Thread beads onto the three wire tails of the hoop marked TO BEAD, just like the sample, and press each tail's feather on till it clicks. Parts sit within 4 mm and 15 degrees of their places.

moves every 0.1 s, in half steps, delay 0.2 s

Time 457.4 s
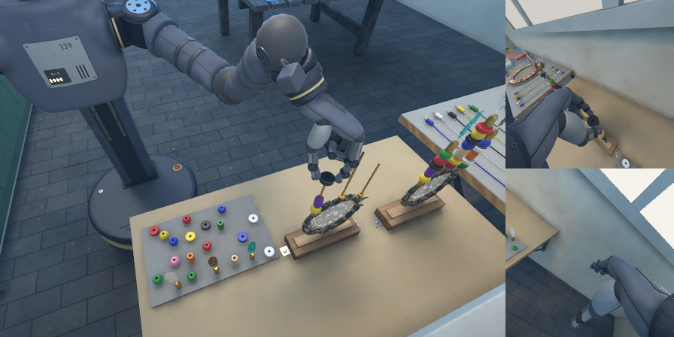C551 R371583292500600500541500409096t515488623i521606624m504606625r487607622l472604602e288569325 L534589318495594466401501516012t516473624i515435626m507457567r490458560l478460555e489597395

L502558502t500496499i500504499
L500544502t500499500i500501500
L498522500t500501500i500499500
L498506500t500502500i500498500
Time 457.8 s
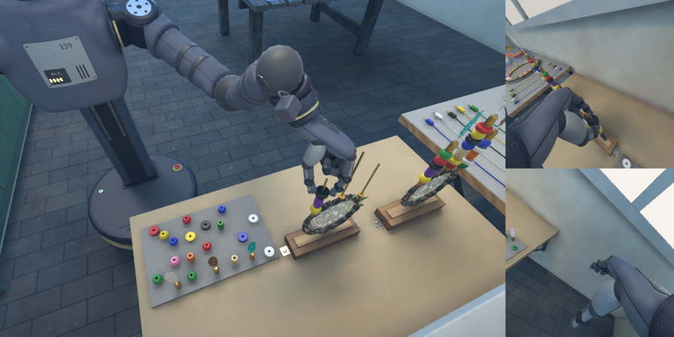C551 R371583292500600500541500409096t515488623i521606624m504606625r487607622l472604602e288569325 L534601318495594466401501515012t516473624i515435626m507457567r490458560l478460555e489604398

L500502502t500503500i500497500
L501498514t500504500i500496500e509500513
L502496528i500495500m500500502r500500502l500500502
L500494548m500501504r500502503
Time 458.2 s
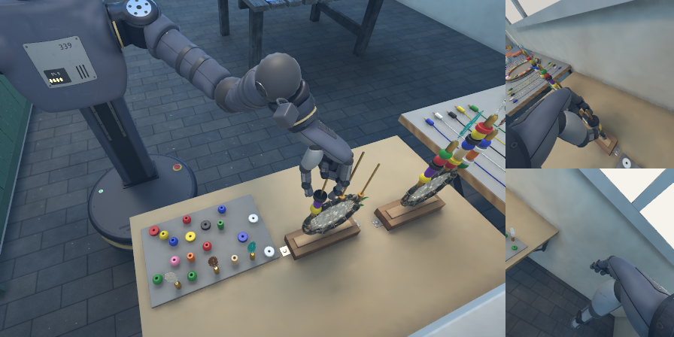C551 R371583292500600500541500409096t515488623i521606624m504606625r487607622l472604602e288569325 L534602319495594466401501516016t516475624i515432626m507456567r490458560l478460555e488606399

L491498561m500500505r500502503l500500503
L467514562m500500504r500501503
L438534547t500499500i500502499
L418550519m500500502r500500502l501501502
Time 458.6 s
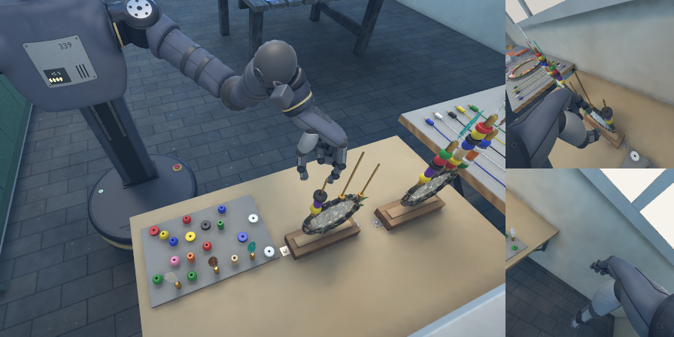C551 R371583292500600500541500409096t515488623i521606624m504606625r487607622l472604602e288569325 L533602329496594466401501515020t515478624i515428626m507457572r490460563l478460557e491609406

L408558493502500502500
L404562476
L406560470e465542491
L406560468e463538489
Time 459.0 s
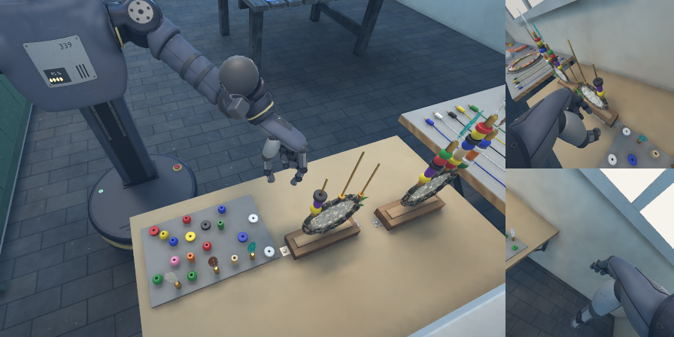C551 R371583293500600500541500409096t515488623i521606624m504606625r487607622l472604602e288569325 L518611333495594466401501515019t516477624i515430625m507457574r490460566l479461559e488621412

L408562468e459538485
L410564467e455538484
L412564467e453536486
L414568469e453534488
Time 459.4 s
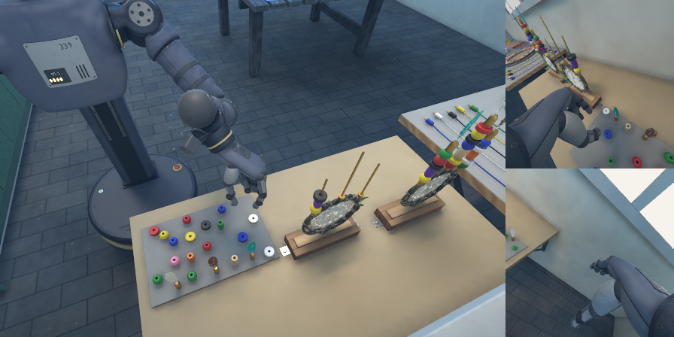C551 R371583292500600500541500409096t515488623i521606624m504606625r487607622l472604602e288569325 L496626325495594466401500515018t516477624i515430625m507457574r490460566l479461560e480630409

L420570471
L441560479
L465546487
L484528495
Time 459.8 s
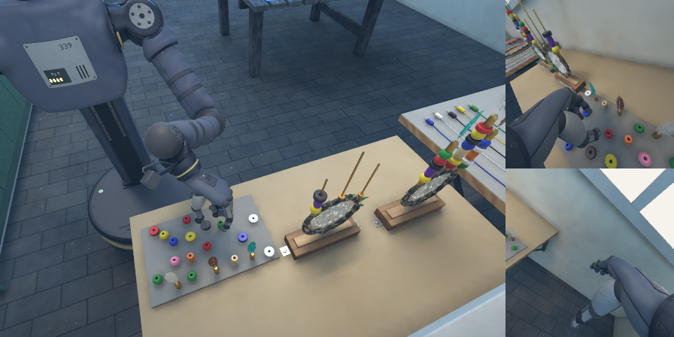C551 R371583292500600500541500409096t515488623i521606624m504606625r487607622l472604602e289569325 L478640319495594467401500515018t516477624i515430625m507457574r490460566l479461560e470637407

hold
L500502500
hold
hold
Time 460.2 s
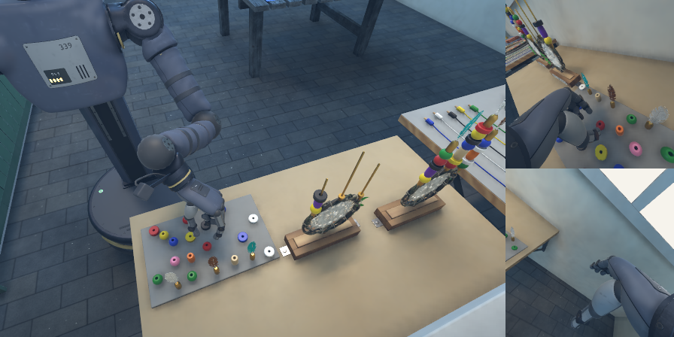C551 R371583292500600500541500409096t515488623i521606624m504606625r487607622l472604602e289569325 L475645318495594466401500515018t516477624i515430625m507457574r490460566l479461560e466640407

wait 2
L499514492
L499530486
L499540488
L498540494
L498530500
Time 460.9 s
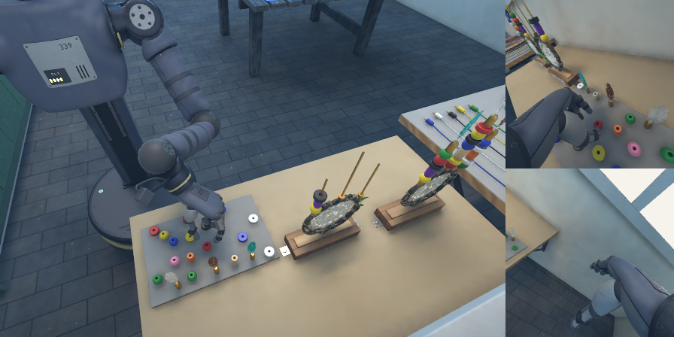C551 R371583292500600500541500409096t515488623i521606624m504606625r487607622l472604602e289569325 L475648316495594467401500515018t516477624i515430625m507457574r490460566l479461560e465641407

L500518500t500496500i500503500
L500510500
L500506500t500496500i500504500
Lt499496500i499504500
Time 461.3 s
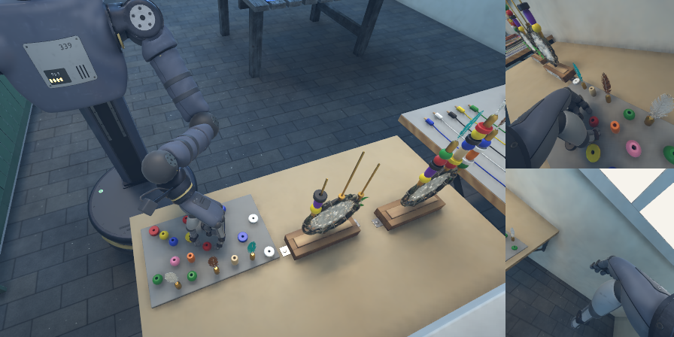C551 R371583292500600500541500409096t515488623i521606624m504606625r487607622l472604602e289569325 L475655315495594466401500515017t516476624i515431625m507457574r490460566l479461560e464643409

Lt499496500i500504500
Lt499496500i500504500
L500498500t500501500i500501500
L500488500t501496499i501504499m500499499l500500499
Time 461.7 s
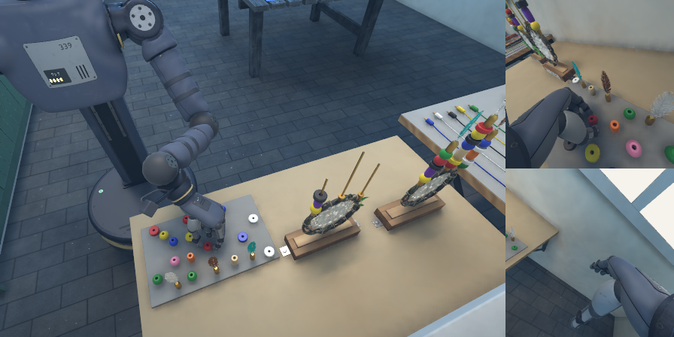C551 R371583292500600500541500409096t515488623i521606624m504606625r487607622l472604602e289569325 L475656315495594466401500515010t515471624i515435625m507457574r490460566l479461560e464643409

L502474502t501492498i501508498m500500497r500500497l500500497e511490493
L510452503m500500497l501500497e517480487
L522430506t501491498i501508498m500500497r500500497
L537414509m500500497r500500497l501499498
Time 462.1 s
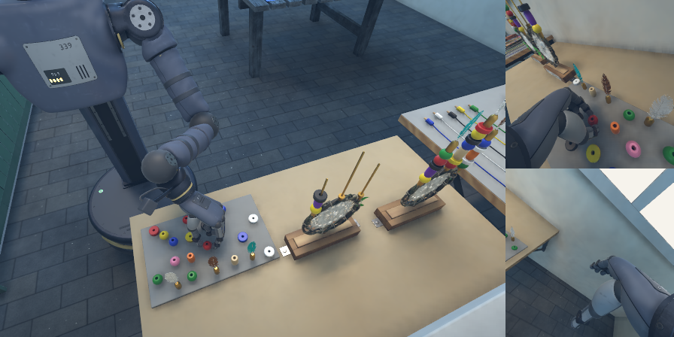C551 R371583292500600500541500409096t515488623i521606624m504606625r487607622l472604602e289569325 L475653316495594466401500515009t515470624i515436625m507456573r491460565l479461558e464642408

L551408512m500500497l500500498
L563408513m500500497r500500497l500500498
L571414516m500500497r500500497l500500498
L577418518e546452496
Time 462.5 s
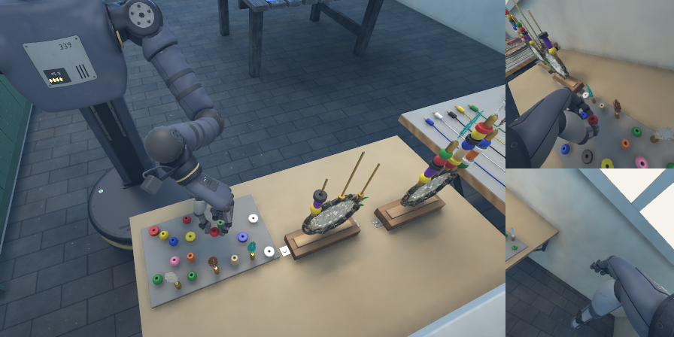C551 R371583292500600500541500409096t515488623i521606624m504606625r487607622l472604602e288569325 L481639317495594466401500515008t515470624i515437625m507457569r491460561l479460555e470635404

L579422518m500500497r499499498l500499498e546450498
L581424519e542450499
L583426519
L583426517m500499498r500499499l500499499
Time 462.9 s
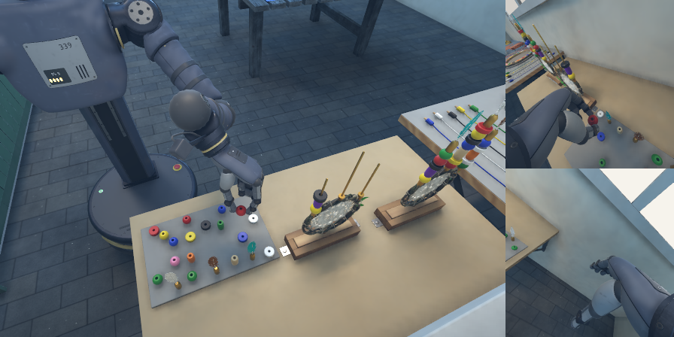C551 R371583292500600500541500409096t515488623i521606624m504606625r487607622l472604602e288569325 L498618321495594466401500515008t515470624i515437625m507456566r491460558l479460553e479625403

L581426515
L581424511
L580424508r500498499l500499499
L566432503
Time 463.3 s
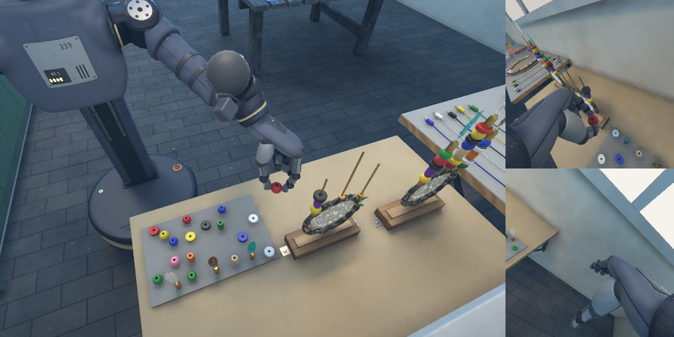C551 R371583292500600500541500409096t515488623i521606624m504606625r487607622l472604602e288569325 L516603324494594467401500516009t515470624i515437625m507456563r490459557l478459551e487614402

L550446496
L531464490
L515478491
L504488494
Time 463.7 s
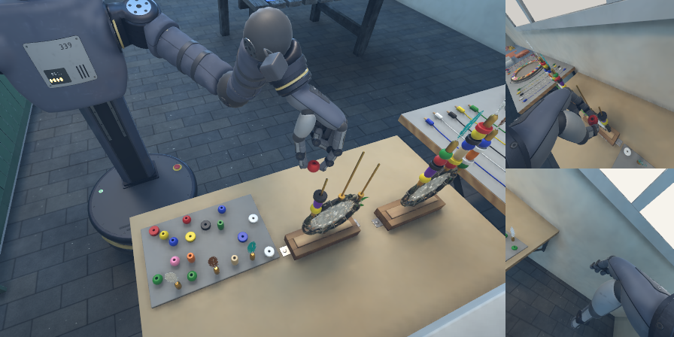C551 R371583292500600500541500409096t515488623i521606624m504606625r487607622l472604602e288569325 L530588325494594467401500516009t515470624i515437625m507455563r490457556l478458551e490600399

L502494496
hold
L500500500
hold
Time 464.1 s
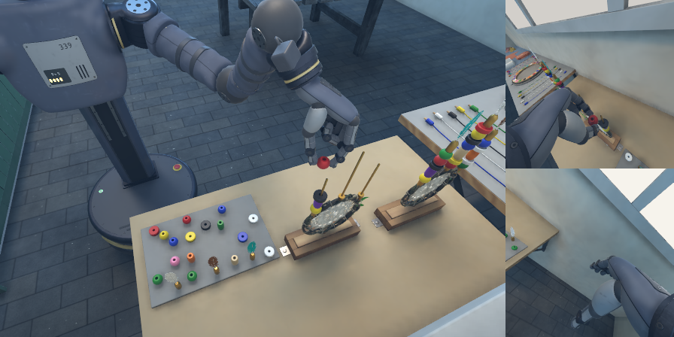C551 R371583292500600500541500409096t515488623i521606624m504606625r487607622l472604602e288569325 L532585324495594467401500516009t515470624i515437625m507455563r490457556l478458551e490597397

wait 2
L503502484500500502500
L507504468502500504500
L506508472
L505508484
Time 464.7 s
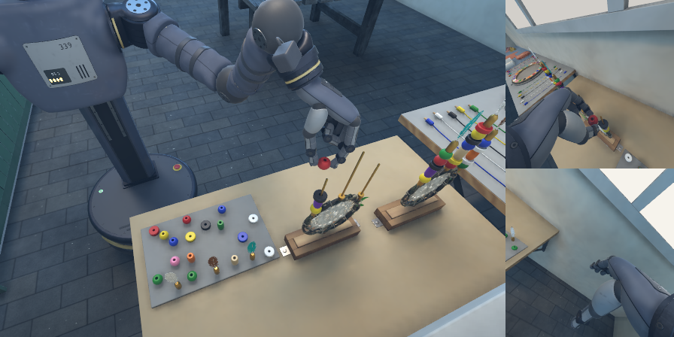C551 R371583293500600500541500409096t515488623i521606624m504606625r487607622l472604602e289569325 L533585322494594466401500515009t515470624i515437625m507455563r490457556l478458551e490596397

L506510496
L504510500
L502510502
L500508500
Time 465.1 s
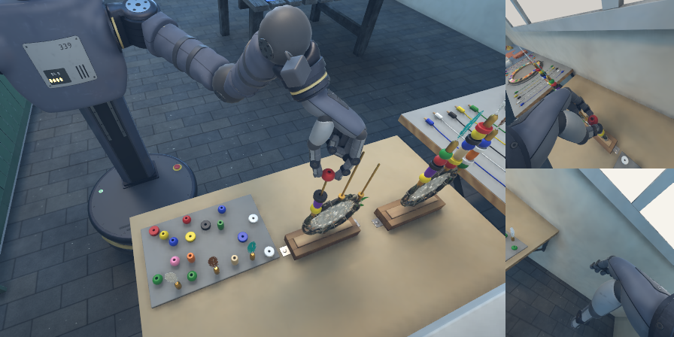C551 R371583292500600500541500409096t515488623i521606624m504606625r487607622l472604602e288569325 L534587318493594467401498516009t515470624i515437625m507455563r490457556l478458551e489594394

hold
hold
hold
L500514500
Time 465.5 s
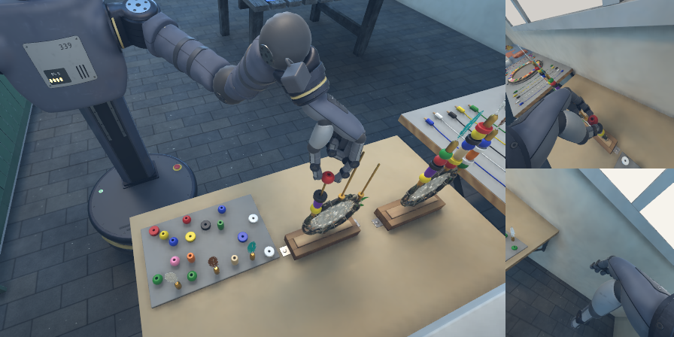C551 R371583292500600500541500409096t515488623i521606624m504606625r487607622l472604602e288569325 L534589318493594467401498515009t515470624i515437625m507455563r490457556l478458551e489595395

L500530500
L500544500
L500544502t501493498i501506498
L500534502t500498500i500502500
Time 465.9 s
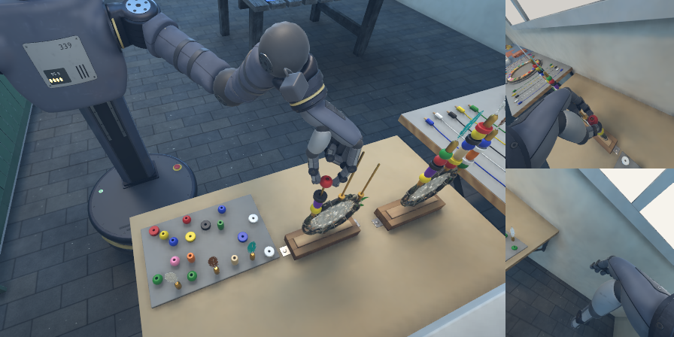C551 R371583292500600500541500409096t515488623i521606624m504606625r487607622l472604602e288569325 L534593318493594467401498515009t515470624i515437625m507455563r490457556l478458551e489598396

L500520500t500501500i500499500
Lt500502500i500498500
L500502502t500503500i500497500
L501498514t500504500i500496500e509502513
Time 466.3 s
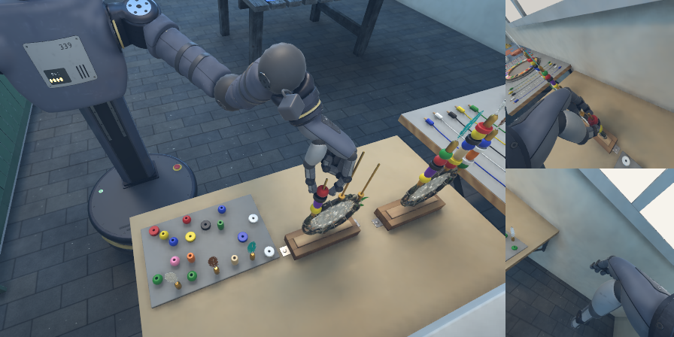C551 R371583292500600500541500409096t515488623i521606624m504606625r487607622l472604602e288569325 L534599318493594467401498515011t515471625i515435625m507455563r490457556l478458551e488603398

L502496528t500504500m500501503r500501502l500501502e514508525
L498496548i500498500m500501507r500501504l500501503
L491498561m499502507r500503505l501502506
L467510556m499500506r500501506l500501503
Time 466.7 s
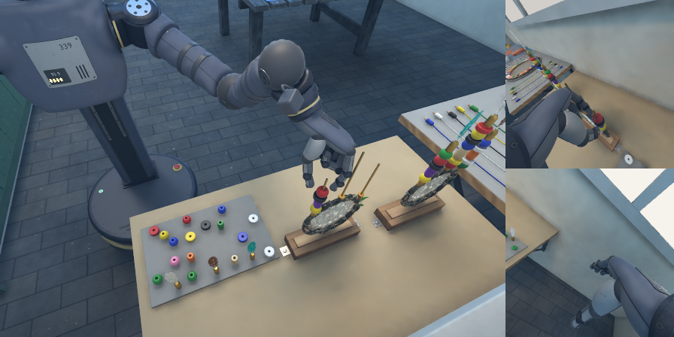C551 R371583292500600500541500409096t515488623i521606624m504606625r487607622l472604602e288569325 L534599322493594467401498515017t515475625i515431625m507456565r490458557l478458552e490604400

L439524537500498502500t500501500i500499500m500500502l501502503
L419536507m500500502r500499503l501501503
L409540483500498500500m500500502r500500502l501501503
L406544468m500500502r500500502
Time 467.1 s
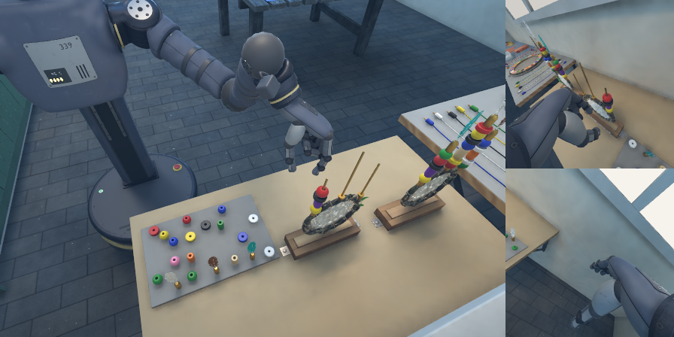C551 R371583293500600500541500409096t515488623i521606624m504606625r487607622l472604602e289569325 L525602333493594466401498514018t515476624i515430625m506457571r490459564l479461557e491612408

L409544462500498500500m500499502l500500501
L411542463500496500500
L411542461e462524473
L413542459502498500500
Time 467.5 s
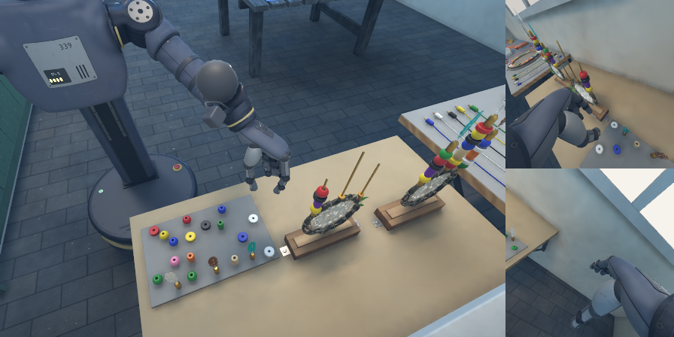C551 R371583292500600500541500409096t515488623i521606624m504606625r487607622l472604602e289569325 L506611326495594466401499513018t515476624i515430625m506457573r490459566l479461559e484621405

L413542459502498500500
L413542459500498500500
L413544459
L415544459500498500500
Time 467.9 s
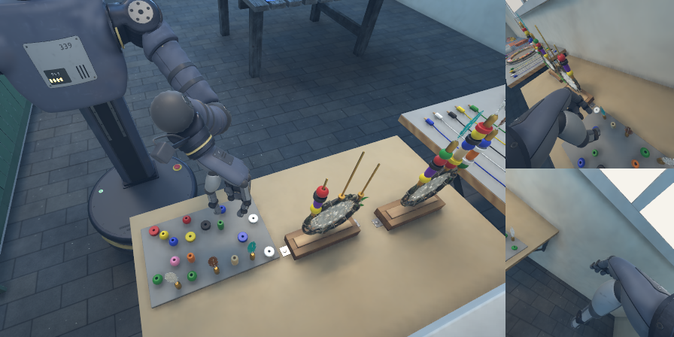C551 R371583292500600500541500409096t515488623i521606624m504606625r487607622l472604602e289569325 L487620317496594467401499511018t515476624i515430625m506457574r490459566l479461559e475626398

L415544459500496500500e450512474
L415546459
L417548461500498500500
L417552461500498500500
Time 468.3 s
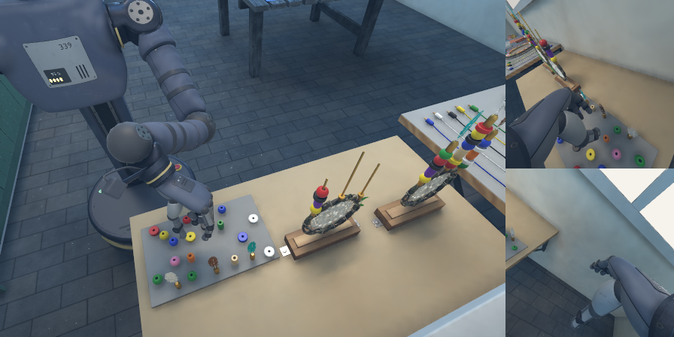C551 R371583292500600500541500409096t515488623i521606624m504606625r487607622l472604602e289569325 L469630308497594466400499508018t515476624i515430625m506457574r490459566l479461559e464629392

L423552464
L442548473498498500500
L463538483
L483524493
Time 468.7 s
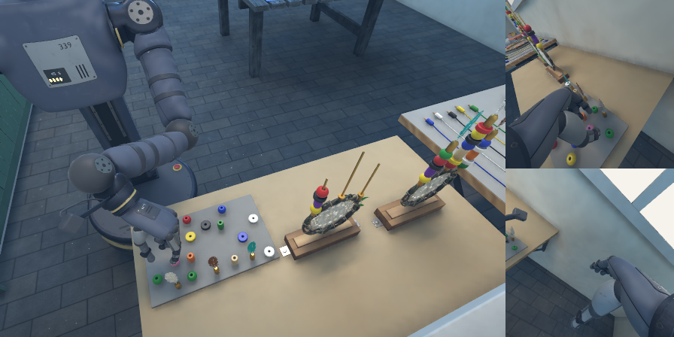C551 R371583292500600500541500409096t515488623i521606624m504606625r487607622l472604602e288569325 L452641300497594466400500507018t515476624i515430625m506457574r490459566l479461559e452632387

L494510498500500500500
hold
hold
hold
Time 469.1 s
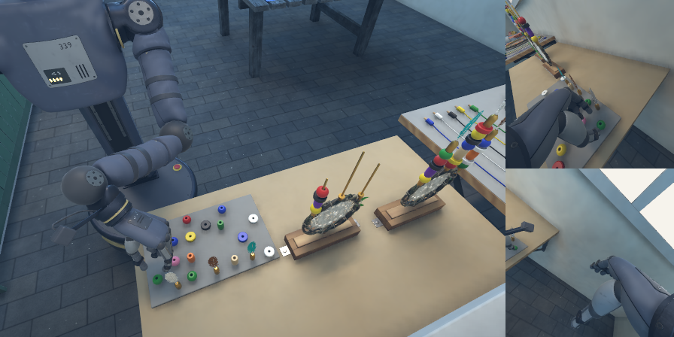C551 R371583292500600500541500409096t515488623i521606624m504606625r487607622l472604602e288569325 L449645299498594466400500506018t515476624i515430625m506457574r490459566l479461559e447633387

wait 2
L501516490
L499532482e498500498
L499540486
L500538494
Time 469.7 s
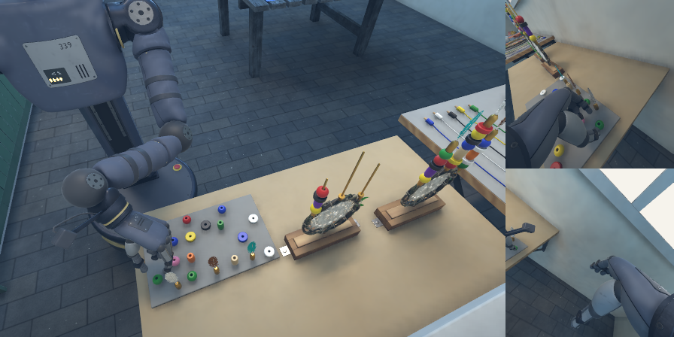C551 R371583292500600500541500409096t515488623i521606624m504606625r487607622l472604602e288569325 L449647297498594466400500506018t515476624i515430625m506457574r490459566l479461559e447633387

L500530500
L500518500t500495500i500504500
L500510500i500505500
Lt500495500i500505500
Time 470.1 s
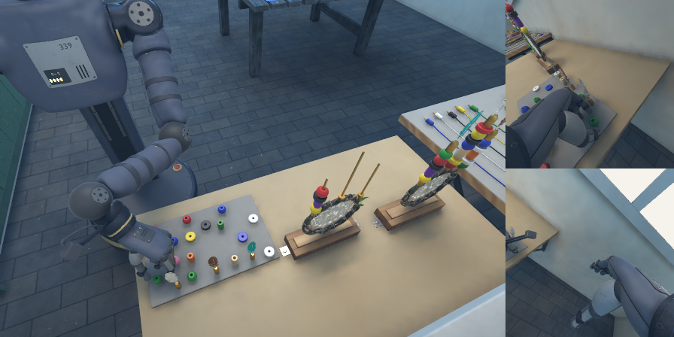C551 R371583292500600500541500409096t515488623i521606624m504606625r487607622l472604602e288569325 L449655296498594466400500506018t515476624i515430625m506457574r490459566l479461559e446635388

Lt500495500i500505500
Lt500496500i500505500
Lt500500499i500502500
L502498500t500496498i500505498m500500499r500500499
